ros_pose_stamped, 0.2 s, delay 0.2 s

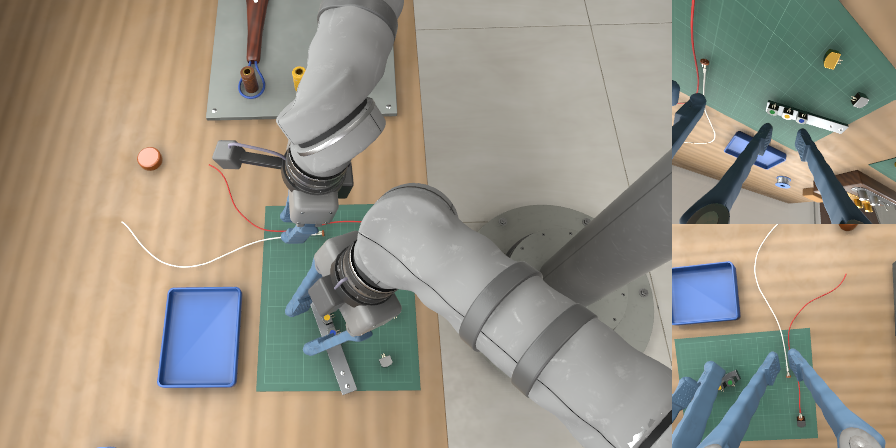R 648 -80 49, 24 -5 -97, -21 -98 0, 14. L 666 54 42, 46 1 -89, -17 98 -7, 37. Camera 648 193 696, -8 -37 -93, -96 29 -3
right_pose: {position: {x: 0.6480, y: -0.0800, z: 0.0490}, orientation: {x: 0.987, y: -0.104, z: 0.121, w: 0.013}}
right_gripper: {position: 0.0136}
left_pose: {position: {x: 0.6659, y: 0.0537, z: 0.0415}, orientation: {x: -0.093, y: 0.968, z: -0.015, w: 0.234}}
left_gripper: {position: 0.0368}

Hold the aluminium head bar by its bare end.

right_pose: {position: {x: 0.6480, y: -0.0801, z: 0.0489}, orientation: {x: 0.987, y: -0.104, z: 0.121, w: 0.013}}
left_pose: {position: {x: 0.6620, y: 0.0592, z: 0.0535}, orientation: {x: -0.219, y: 0.966, z: -0.075, w: 0.114}}
